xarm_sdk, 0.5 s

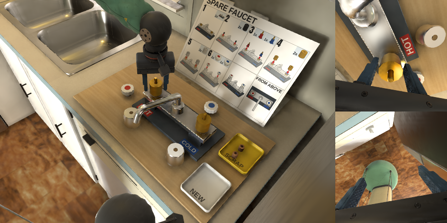R 468 -276 981, 0 0 -100, 0 -100 0, 110. L 746 118 1016, 0 0 -100, -90 44 0, 52. Base. Camera 451 -398 1575, 37 54 -75, 85 -53 3
right.set_servo_cartesian([467.7, -275.6, 981.2, 180.0, 0.1, 0.0])
right.set_gripper_position(850)
left.set_servo_cartesian([746.0, 118.2, 1015.6, -180.0, 0.0, -116.3])
left.set_gripper_position(403)
base.move(0.0, 0.0, 0.0)

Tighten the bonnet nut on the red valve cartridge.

right.set_servo_cartesian([467.8, -275.5, 981.1, 179.9, 0.1, 0.0])
left.set_servo_cartesian([747.0, 117.8, 1016.3, -180.0, -0.1, -118.5])
left.set_gripper_position(241)
